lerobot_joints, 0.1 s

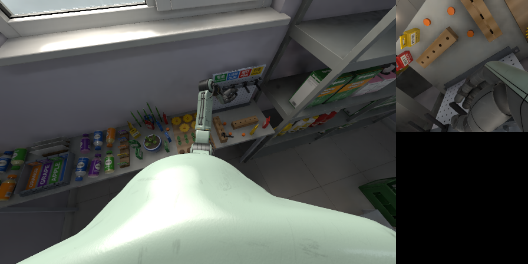R joints 13 30 85 -35 -81 -128, 702 -334 1064, 38 -92 -9, 5 12 -99, 22, tips 19 35 148, 30 77 150, 8 76 149, -13 49 74. Torso joints 716. Base. Camera 96 -10 1679, 50 -7 -87, -14 -99 0
{"j1.pos": 13.4, "j2.pos": 30.1, "j3.pos": 85.1, "j4.pos": -35.3, "j5.pos": -81.4, "j6.pos": -128.2, "grip.pos": 19, "thumb_x.pos": 19.3, "thumb_y.pos": 35.1, "thumb_z.pos": 148.1, "index_x.pos": 30.4, "index_y.pos": 76.7, "index_z.pos": 149.6, "middle_x.pos": 8.1, "middle_y.pos": 76.2, "middle_z.pos": 149.4, "ring_x.pos": -13.4, "ring_y.pos": 48.9, "ring_z.pos": 73.7, "t1.pos": 715.5, "forward.pos": 0.0, "left.pos": 0.0, "turn_left.pos": 0.0}

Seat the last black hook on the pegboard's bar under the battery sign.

{"j1.pos": 13.4, "j2.pos": 30.1, "j3.pos": 85.1, "j4.pos": -35.3, "j5.pos": -81.4, "j6.pos": -128.2, "grip.pos": 20, "thumb_x.pos": 19.8, "thumb_y.pos": 35.0, "thumb_z.pos": 149.1, "index_x.pos": 30.4, "index_y.pos": 77.8, "index_z.pos": 150.2, "middle_x.pos": 8.1, "middle_y.pos": 77.5, "middle_z.pos": 149.4, "ring_x.pos": -13.9, "ring_y.pos": 48.3, "ring_z.pos": 78.6, "t1.pos": 715.5, "forward.pos": -0.1, "left.pos": 0.0, "turn_left.pos": 0.0}
